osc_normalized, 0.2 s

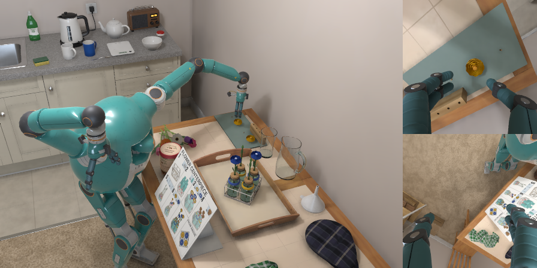R 283 -428 505, 0 0 -100, 0 100 0, 126, tips 0 -75 146, 12 74 147, -12 74 147. L 347 727 113, 0 -1 -100, -20 98 -1, 60, tips 0 39 145, 12 -38 147, -12 -38 146. Base. Camera 1044 -1218 1454, -35 72 -59, 89 46 2

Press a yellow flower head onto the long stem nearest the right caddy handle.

[0.000, 0.000, 0.000, 0.000, 0.000, 0.000, -1.00, 0.000, 0.000, 0.000, 0.000, 0.000, 0.000, 0.000, 0.000, 0.000, -0.029, 0.053, -0.090, 0.007, 0.001, 0.000, 0.04, 0.000, 0.000, 0.000, 0.000, 0.000, 0.000, 0.000, 0.000, 0.000, 0.000, 0.000, 0.000]
